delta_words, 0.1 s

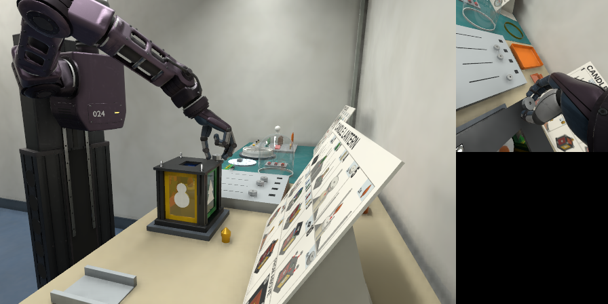R -25 152 706, -1 100 -2, 98 1 20, 27, tips 12 19 104, 20 59 105, 5 59 106, -8 34 53, -18 33 48. Base. Camera 287, 0 20 98, 100 -2 0

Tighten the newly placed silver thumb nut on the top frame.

R right 1 ccw 18t500500500i500500500m500499500r500500501l500500500 B500500500
